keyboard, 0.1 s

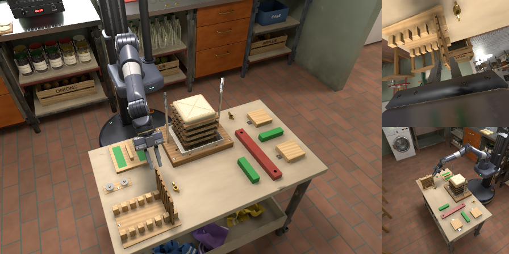R -124 873 680, 29 71 -64, 91 0 42, 23. Base. Camera 1055, 1 70 71, 100 -1 0

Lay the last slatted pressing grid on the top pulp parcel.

> f1 s1
